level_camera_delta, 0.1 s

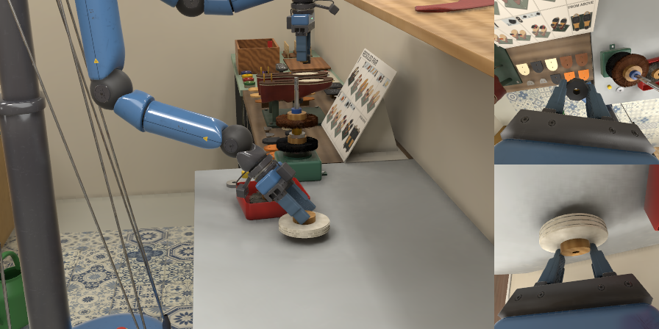R 109 624 1525, 67 71 -21, 30 0 95, 48. L 151 374 2116, 0 100 0, -28 0 -96, 38. Base. Camera 682, -1 32 95, 100 4 0

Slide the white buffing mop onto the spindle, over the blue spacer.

R500460510500499500490 L500500500500500500491 B500500500
